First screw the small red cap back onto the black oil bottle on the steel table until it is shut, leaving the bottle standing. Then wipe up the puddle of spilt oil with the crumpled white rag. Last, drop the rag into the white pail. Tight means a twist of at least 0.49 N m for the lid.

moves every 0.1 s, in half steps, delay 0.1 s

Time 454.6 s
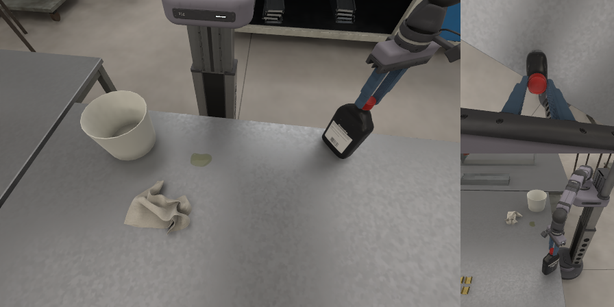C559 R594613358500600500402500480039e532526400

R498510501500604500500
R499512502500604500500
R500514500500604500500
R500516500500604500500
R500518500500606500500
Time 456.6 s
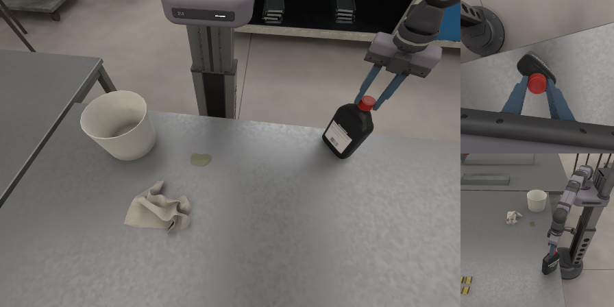C559 R594613358501600499582499442039e532527400

R498540501502560501500
R499540502504522501500
R499540504504506501500
hold
hold
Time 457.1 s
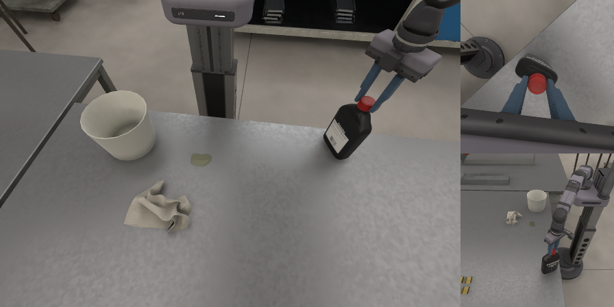C559 R594613357501600499556499417039e532527400

R499540502504546501500
R499540502504584501500
R499540502504562501500
R499540504502524501500
hold
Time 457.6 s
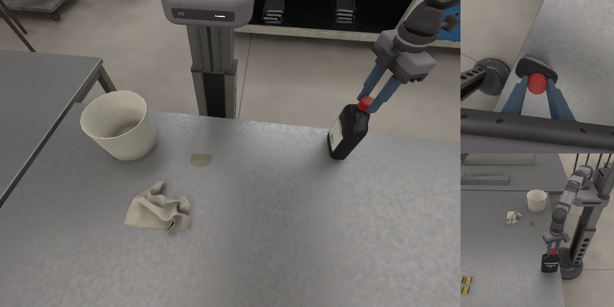C559 R594614357501600499520499402039e532528400

R499540504503502503500
hold
hold
R499540502503546503500
R500540500504582501500
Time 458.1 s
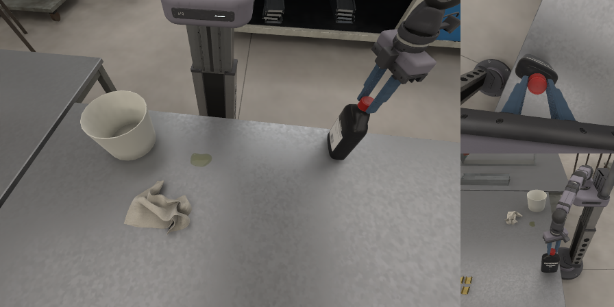C559 R594614357501600499506499400039e532529399

R498540501502562501500
hold
R496540505503506503500
hold
hold
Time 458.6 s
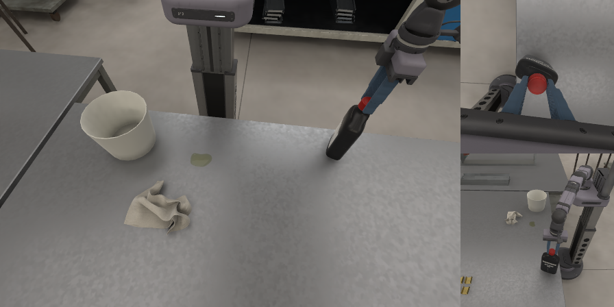C559 R594614357501600499479499402039e532528399

R498540506503520503500
R498540506503536503500
R497540503503528503500
R497540503
hold
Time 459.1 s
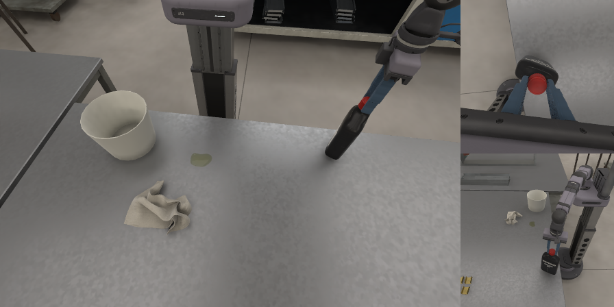C559 R594614357501600499463499407039e532529399

hold
R498520501
R500504500503494503500
R500500500501456502500
R498500501501414502500
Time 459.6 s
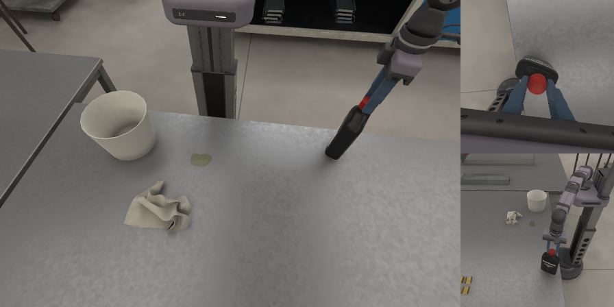C559 R594614356500600500475500403039e532529399

R497500503502394501500
R499500502500392500500
R499500502499394502500
R499500502499400502525
R496498499499438502500
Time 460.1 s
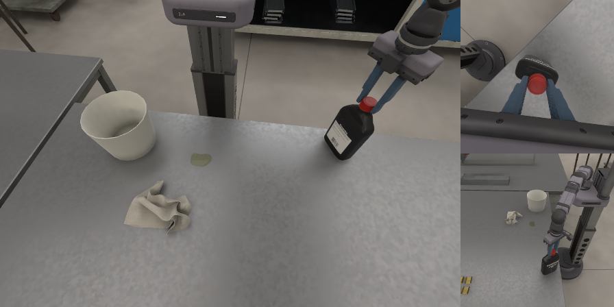C559 R595614357501600500561500421039e532528399

R496498499499478502500
hold
hold
hold
R500502500
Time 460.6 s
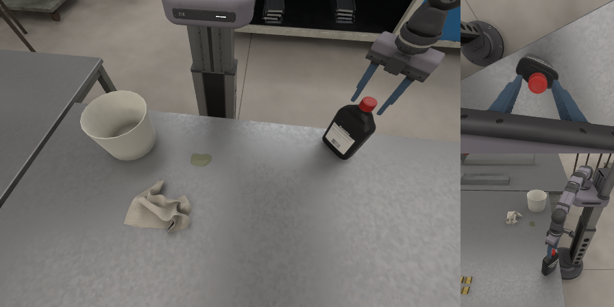C559 R594613357500600500575500433064e532528399

hold
hold
R500478500500500500503
R496456499500500500506
R474454489500496500500
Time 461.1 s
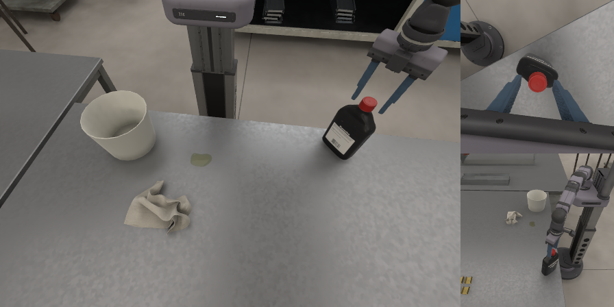C559 R594610357500600500574500433070e532528399

R444470478500492500500
R421492470501490498500
R412514467500488500504
R408524464498486499500
R408526464498488499500
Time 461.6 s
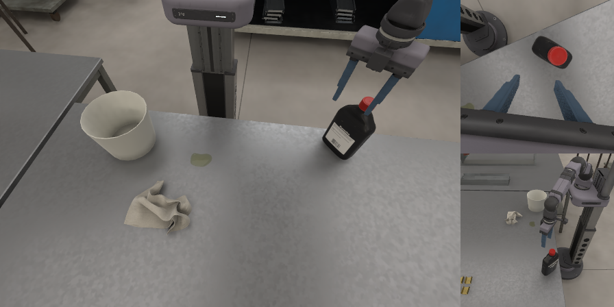C559 R576607349501600500580499440074e523512398

R406524464498490499500
R404524463498490501503
R406524464498490501500
R408524464500490500500
R408524464500490500500
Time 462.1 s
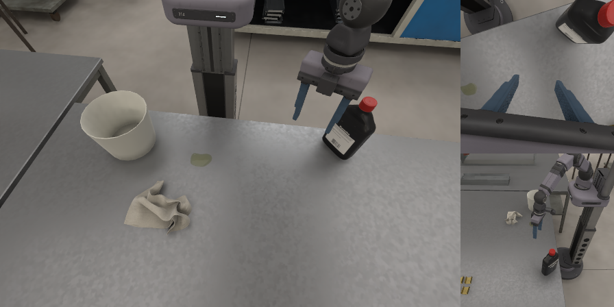C559 R550614339502600498586497449077e510503393

R406524464498492501504
R406524464498492501500
R408524464498492501500
R408524464498492501500
R406524464498492501504
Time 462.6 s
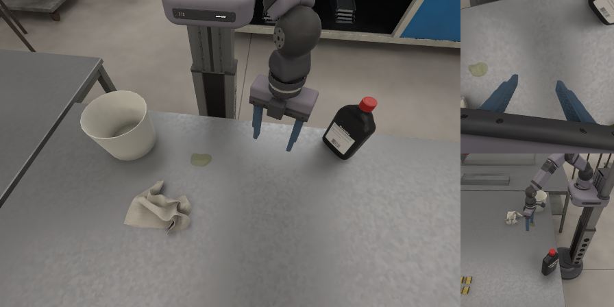C559 R525621329502600497590496456081e499503386

R406524464497492503500
R408524464497492503500
R409524462498492501500
R409524462498492501504
R406524464497492503500
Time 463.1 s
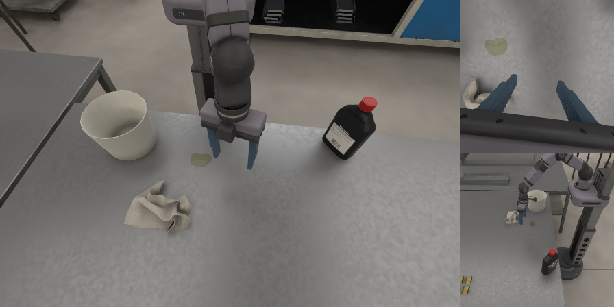C559 R499627318502600495593496464089e487506380

R404524463497492503500
R408524464497492503500
R408524464497490503504
R409524462499490504500
R407524462499490504500
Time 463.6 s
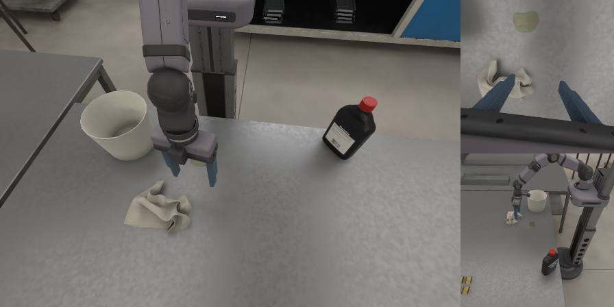C559 R473634308500600493596498472093e474514373

R406524464497488503500
R410522467497488503500
R427518471499490502500
R448514479499492502503
R472508488
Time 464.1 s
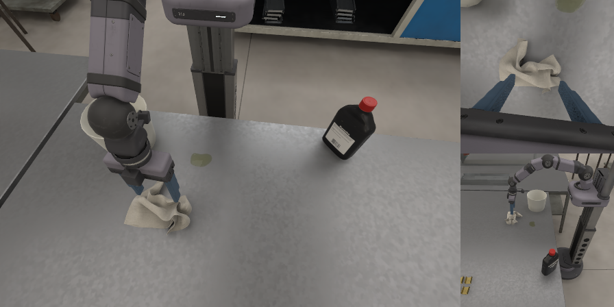C559 R451640299499600492598499482093e462528369

hold
hold
hold
hold
R500500500
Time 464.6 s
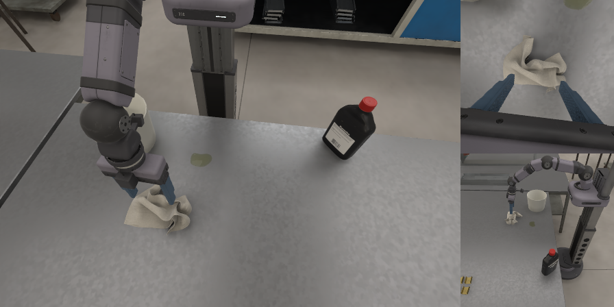C559 R448640298499600492599500483096e460531369

hold
hold
R496518499
R492538498500502500500
R488556497
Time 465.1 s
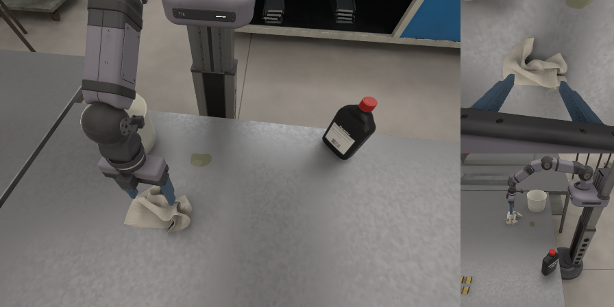C559 R448643298499600492599500483096e460532369

R487562496
R490562497500502500500
R495556496
R497550495
R499540496498500501490
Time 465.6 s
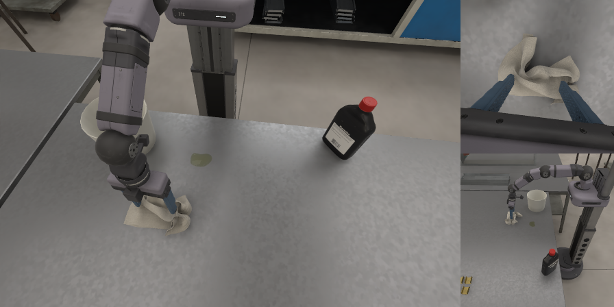C559 R446659297499600492598500481096e459548367

R501526498498500501490
R501514498500500500490
R501506498500500500490
R500502500500500500490
R501498498500500500490
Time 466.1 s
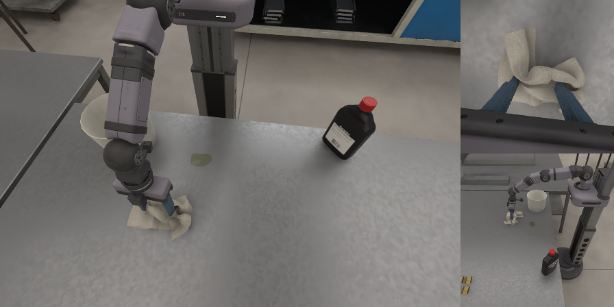C559 R445664296498600492598500481075e459556368

R500500500500500500490
R500500500500500500490
R498500499500500500490
R500500500500500500490
R500500500500500500490
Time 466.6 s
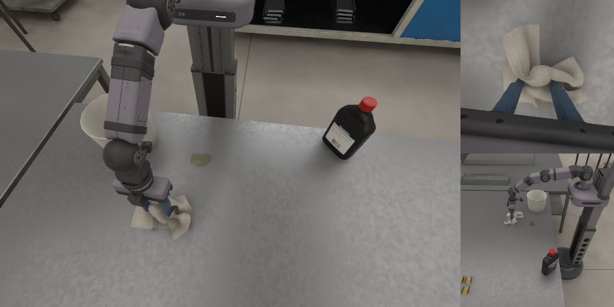C559 R445664296498600492598500481045e459556368

R500500500500500500490
R500500500500500500490
R500500500500500500490
R500500500500500500490
R500500500500500500490
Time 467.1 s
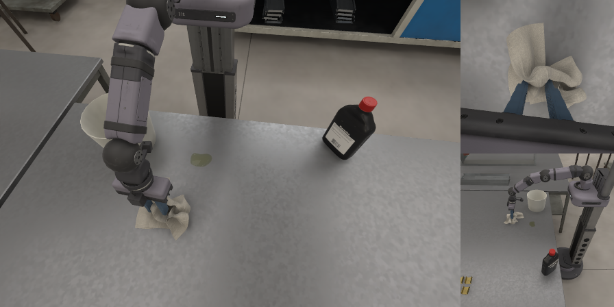C559 R445664296498600492598500481026e459556368

R500500500500500500490
R500500500500500500490
R500500500500500500492
R500500500500500500492
R500500500500500500495
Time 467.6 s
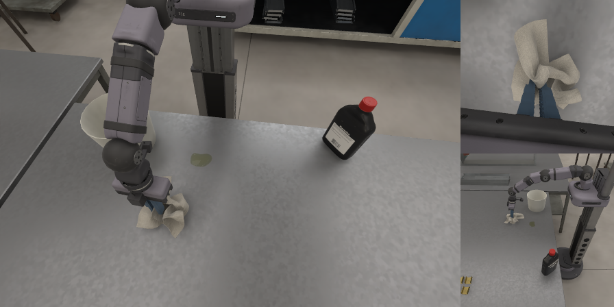C559 R445664296498600492598500481008e459556368

R500486500
R501468502
R514456518502498501500
R530456542502496499500
R542470564504494499500
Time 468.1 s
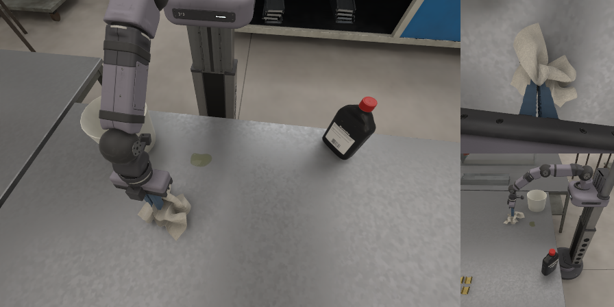C559 R448657299498600492598500482004e459546367

R551488579506492500500
R555500584509490498500
R555502584509490498500
R555500586509488498500
R554500583509488498500
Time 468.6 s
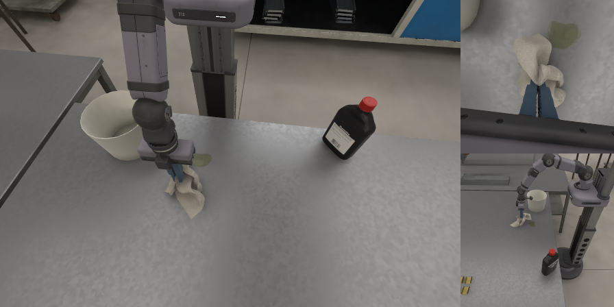C559 R461654320499600497600500490004e465524370

R554502582509488498500
R553506579508488500500
R540520559506490500500
R522540533504494499500
R508548515502496499500
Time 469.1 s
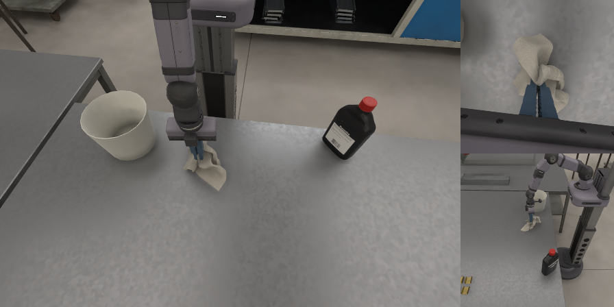C559 R474657340500600503600500501004e473517372

R501544504
R500526500
hold
R500504500
hold
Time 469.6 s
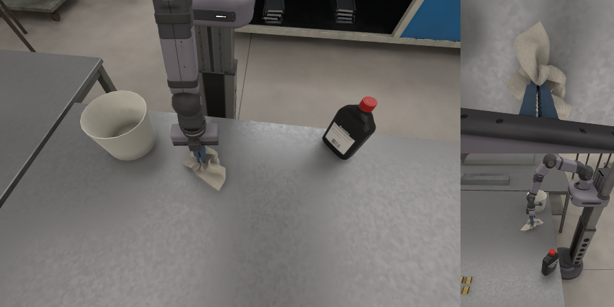C559 R475664341500600503600500502005e474523370

hold
hold
hold
hold
R505504504
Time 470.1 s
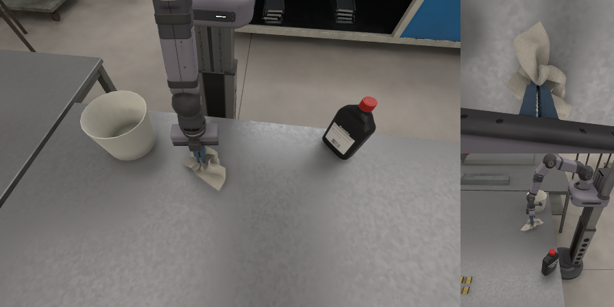C559 R475664341500600504600500502005e474523370

R510504509500498500500
R508504515
R501504517
R491504516500502500500
R483504516502506501500
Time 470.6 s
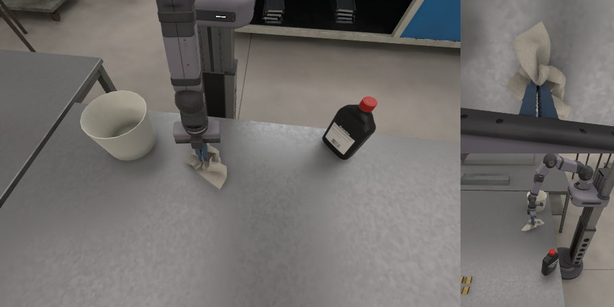C559 R476664343500600503600500503005e475522370

R477504508502506501500
R473506499502506501500
R478504490500506500500
R484504483500504500500
R498504479
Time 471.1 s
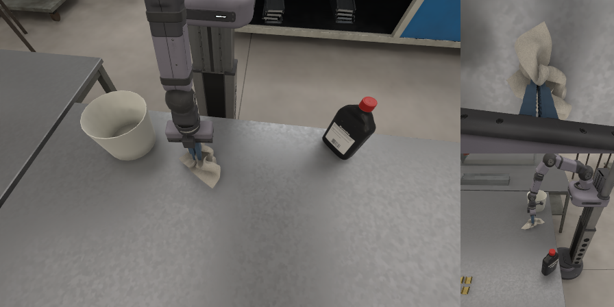C559 R470664343501600503600500498005e471522370

R511504476499498502500
R526504482499492502500
R534504491500490500500
R536504506500490500500
R533504517501490498500
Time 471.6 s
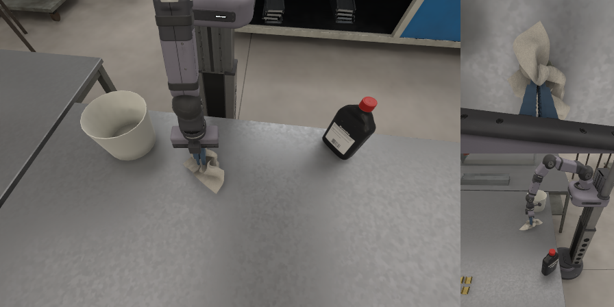C559 R475664339499600503600501503005e474524369

R521504529
R505504535
R482504534502504501500
R463504529502510501500
R451504513502516501500
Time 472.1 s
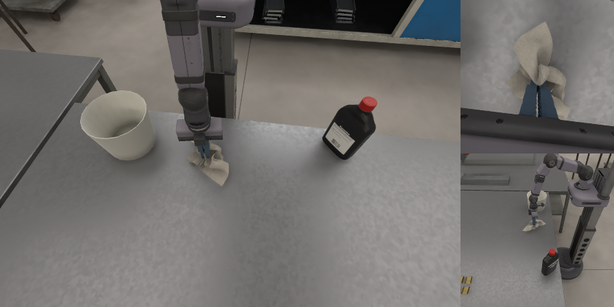C559 R476664346500600503600500504005e476522370

R445504497500516500500
R453504476499512502500
R468504464501508502500
R494504455501502502500
R521504454500494500500
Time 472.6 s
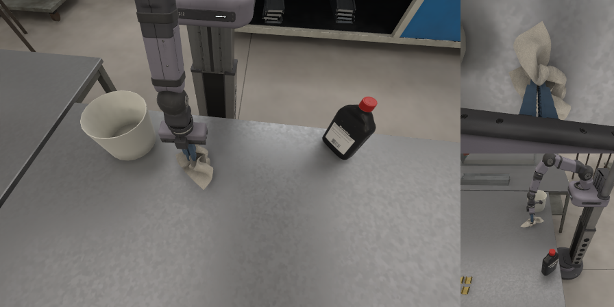C559 R466664342500600504600500493005e468523370

R549504466498486499500
R566504485498482499500
R568504511500482500500
R555504532500484500500
R531504546501490498500
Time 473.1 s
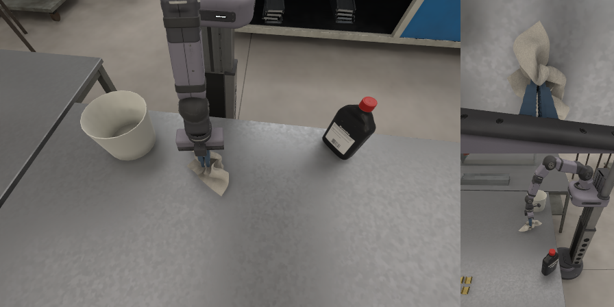C559 R480664338499600503600501507005e476525369

R504504553
R472504548502506499500
R448504537502516501500
R433504517502520501500
R429504495502522501500
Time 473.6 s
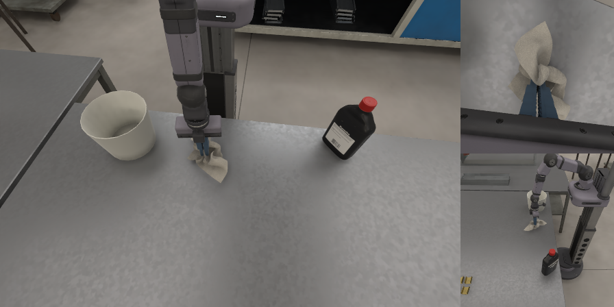C559 R475664348500600503600500502005e475521371

R442504471501516502500
R464504457499510502500
R495504451499500502500
R524502451499492502500
R549504464500486500500
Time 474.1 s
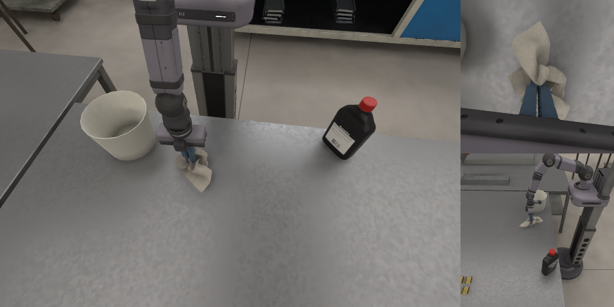C559 R466664339500600504600500494005e467524370

R567504483500482500500
R568502509498482499500
R559504527498484499500
R536504543501488498500
R508502552502496499500
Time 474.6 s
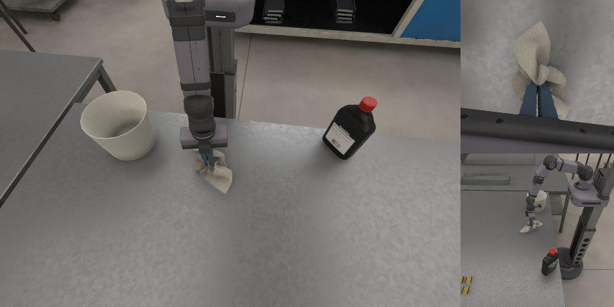C559 R482664339499600503600501509005e478524370

R475504551502506499500
R455500541502512501500
R466482524502510501500
R486458506
R493434502500502500500
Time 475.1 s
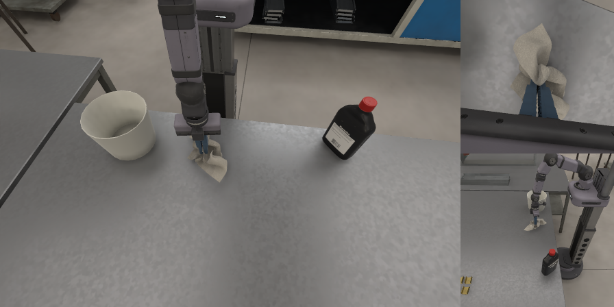C559 R476661349500600503600500503004e475519371

R489422503500504500500
R471418507500508500500
R456416509500514500500
R447418510502518501500
R443420511502518501500
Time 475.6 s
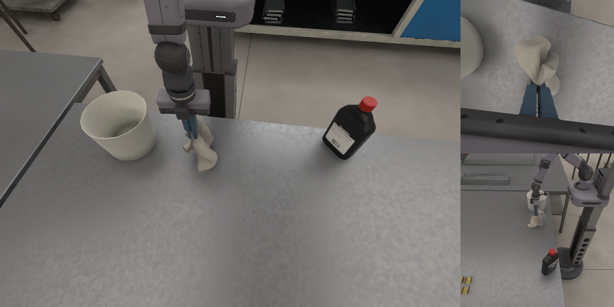C559 R468639350501600502600500495004e470502381

R443422511500518500500
R445424512499518502500
R450432509499516502500
R457444507502514501500
R469458506502510501500
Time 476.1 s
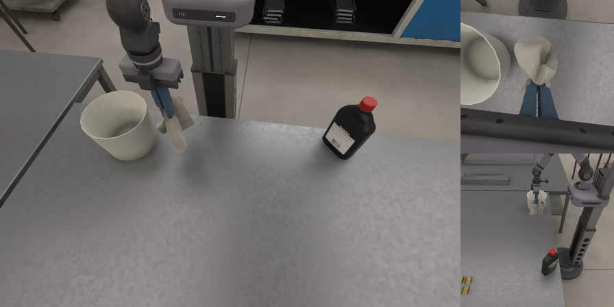C559 R453619353501600502598500479004e463488396

R481474503500506500500
R491488502
hold
hold
hold
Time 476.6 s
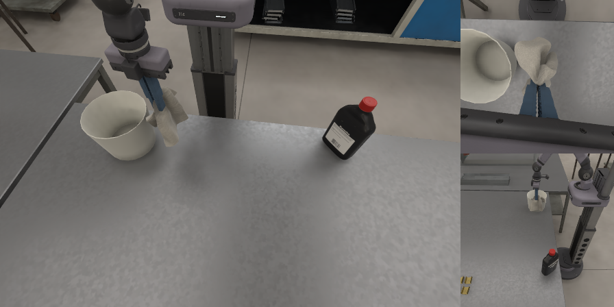C559 R450614354501600502597500475004e462485400

R500500500
hold
hold
R500500500500502500500
hold
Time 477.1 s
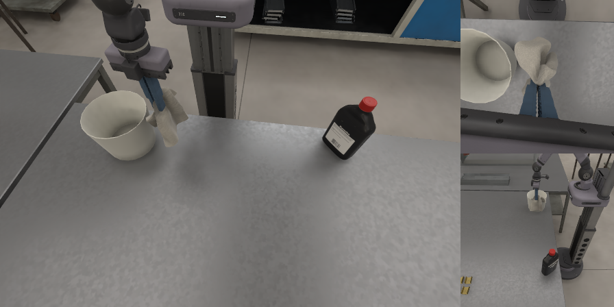C559 R450614354501600502597500475004e462485400

R496494501
R485478502500504500500
R470460504499510502500
R454442510499516502500
R440436512500520500500
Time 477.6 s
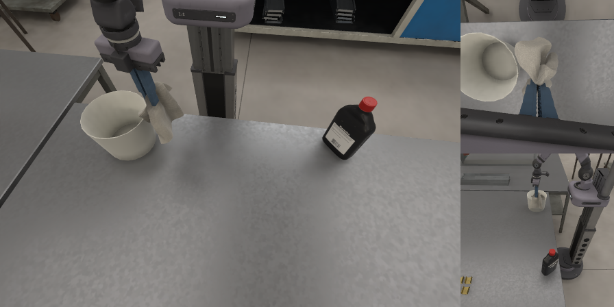C559 R445608354500600502595500469004e461483404

R425446514500522500500
R415464516500526500500
R408484518499528502500
R404502517499528502500
R410520517499524502500
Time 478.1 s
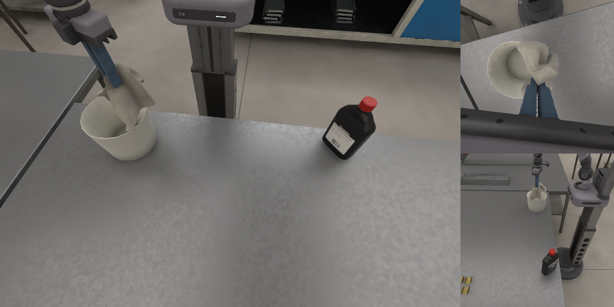C559 R423597359501600500585499448004e455480411

R423538514499520502500
R448560508499514502500
R472574505501508502500
R489580501
R498582499499500502500
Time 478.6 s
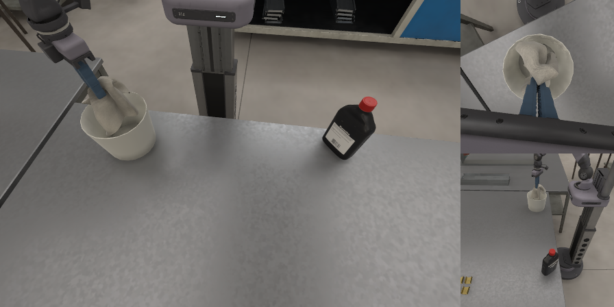C559 R407612361501600501577500436004e443488405

R502582501
R502576501
R500564500
R500548500498500499540
R500524500498500499540
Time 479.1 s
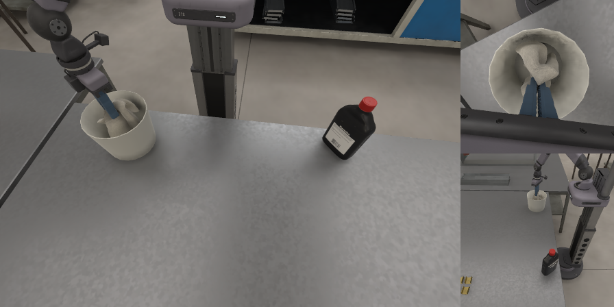C559 R408632361500600500577500437004e436499396

R500506500499500502540
R500498500499500502533
R502498501500500500500
R500500500
hold
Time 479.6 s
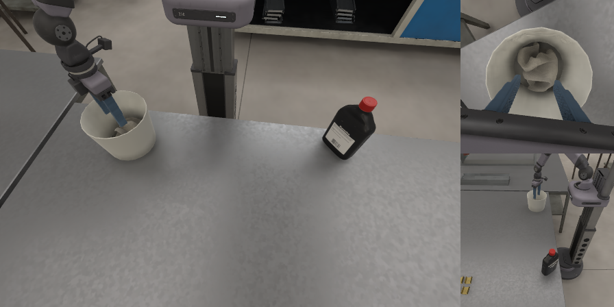C559 R408634361500600500577500437070e435500395

hold
R500478500500500500504
R500456500500500500510
R500434500
R500420500500500500507
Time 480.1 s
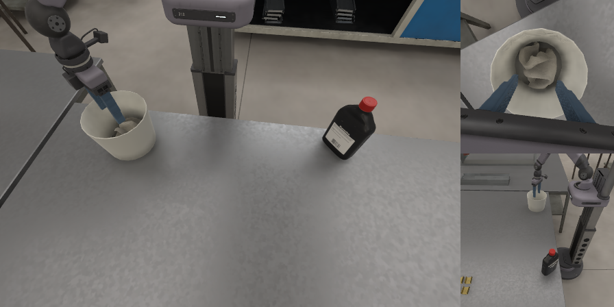C559 R408628361500600500577500437080e437497397

R500414500
R502416501501500498503
R500430500
R500448500
R500472500
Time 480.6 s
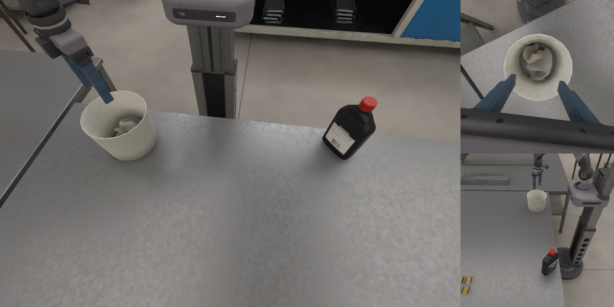C559 R408606361500600499578499437090e444487406

hold
R500502500502500501500
hold
hold
hold
